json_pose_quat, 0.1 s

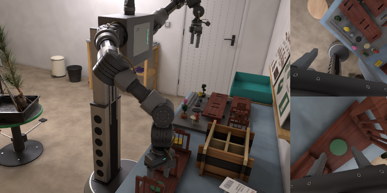R 478 -565 73, 0 0 -100, -50 -87 0, 70. L 360 360 424, 0 0 -100, 50 -87 0, 110. Base. Camera 699 -1256 732, -36 84 -40, 91 40 4
{"right": {"position": [0.478, -0.565, 0.073], "rotation": [0.002, -0.966, 0.259, -0.001], "gripper": 0.070}, "left": {"position": [0.360, 0.360, 0.424], "rotation": [0.001, 0.966, 0.258, 0.000], "gripper": 0.110}, "base": [0.000, 0.000, 0.000]}

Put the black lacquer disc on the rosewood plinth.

{"right": {"position": [0.479, -0.558, 0.121], "rotation": [0.002, -0.966, 0.259, 0.001], "gripper": 0.074}, "left": {"position": [0.359, 0.360, 0.424]}}
